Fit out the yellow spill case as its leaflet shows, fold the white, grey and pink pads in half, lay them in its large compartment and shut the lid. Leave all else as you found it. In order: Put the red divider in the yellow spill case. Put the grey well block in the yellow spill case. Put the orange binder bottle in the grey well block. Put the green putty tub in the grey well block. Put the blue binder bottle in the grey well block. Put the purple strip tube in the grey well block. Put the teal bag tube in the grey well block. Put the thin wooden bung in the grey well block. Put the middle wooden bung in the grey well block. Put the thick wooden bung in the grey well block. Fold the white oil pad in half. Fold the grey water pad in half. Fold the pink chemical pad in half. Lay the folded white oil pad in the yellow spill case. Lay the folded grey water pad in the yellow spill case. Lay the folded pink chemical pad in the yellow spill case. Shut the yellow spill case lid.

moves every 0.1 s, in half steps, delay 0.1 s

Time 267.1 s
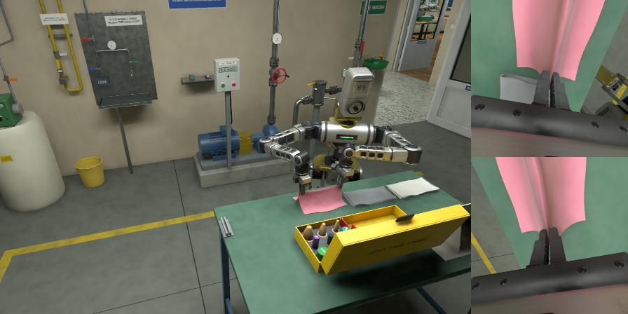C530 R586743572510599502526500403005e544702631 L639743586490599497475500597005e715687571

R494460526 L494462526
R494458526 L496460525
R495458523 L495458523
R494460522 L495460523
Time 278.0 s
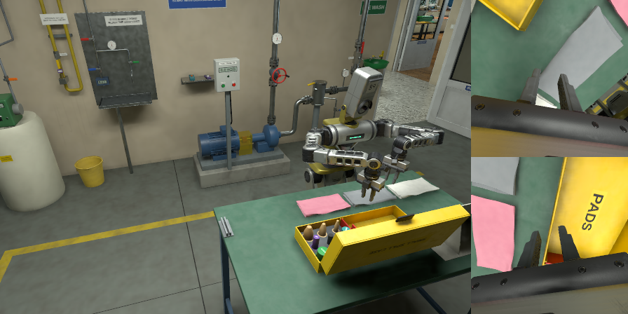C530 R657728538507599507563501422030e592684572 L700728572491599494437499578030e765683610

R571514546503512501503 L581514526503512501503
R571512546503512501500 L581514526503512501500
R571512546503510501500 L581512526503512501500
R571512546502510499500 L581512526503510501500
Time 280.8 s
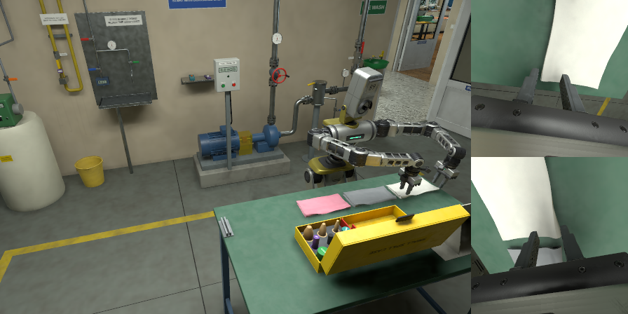C530 R731753584507599515526512404036e655694579 L783753598487599509474488596036e797698665

R502526499 L499524503
R501526497 L499524503
R499524498 L501524502
R500520500 L501520502
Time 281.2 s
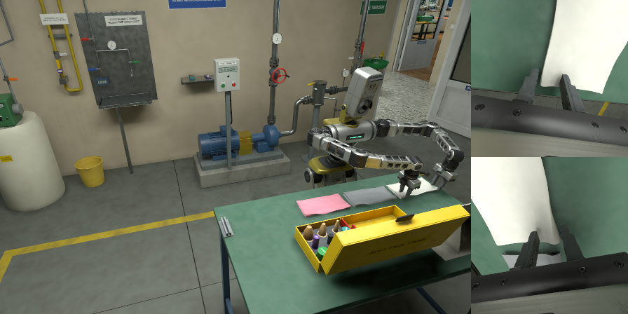C530 R731758584507599515526512404036e655697579 L783758599487599509474488596036e797698666

R500514500 L500514500
R500506500498500501500
hold
R500500500 L500500500
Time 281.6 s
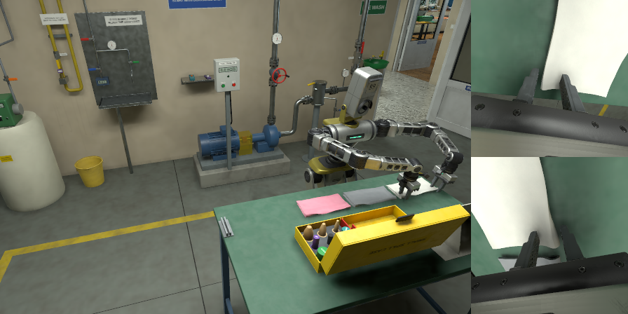C530 R731761584507599514526512404036e655698579 L783761599487599509474488596036e797699666

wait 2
L500504500
R500502500 L498506501
R500504500 L498508501
R500502500500500500493 L498506501500498500493
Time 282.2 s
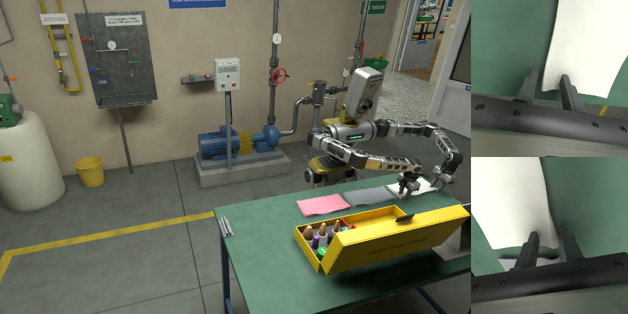C530 R731761584507599514526512404036e656698579 L783762599487599509474488596036e797699666

L500504500
L500502500500500500500
R500502500 L500504500
R502502499500500500493 L500506500500500500493
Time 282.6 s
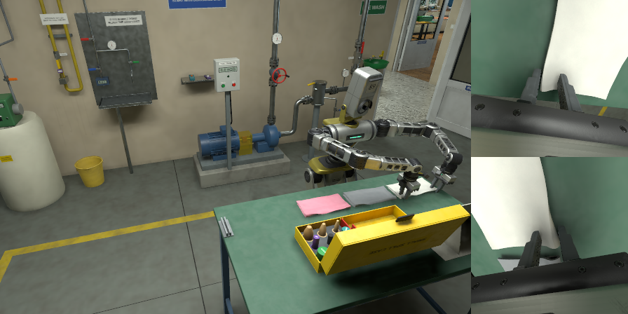C530 R731761584507599514526512404029e656698579 L783762599487599509474488596029e797699666

R500502500
R500502500 L501506497500500500497
R500504500
R502504499500500500490 L501506497498500501492
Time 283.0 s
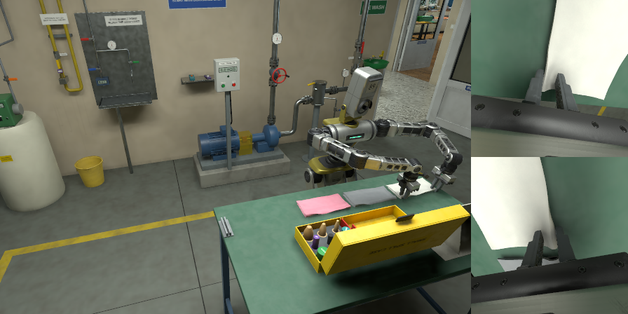C530 R731761584507599514526512404022e656698579 L783762600487599510474487596021e797700665

R502504499500500500490
L501508497
hold
R500504500500500500496 L501506497499500498492
hold
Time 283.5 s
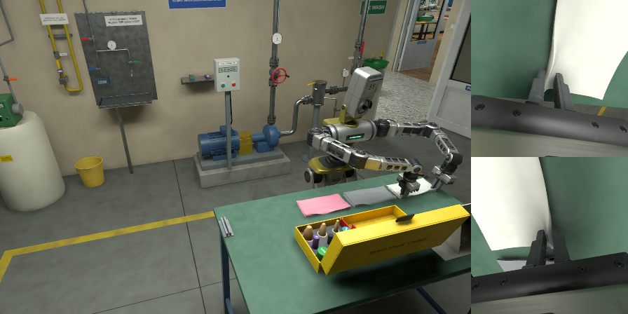C530 R731762584507599514526512404012e656699579 L783762600486599510474487596015e797700666

L501508497
hold
R501504502 L501508497498500501495
hold
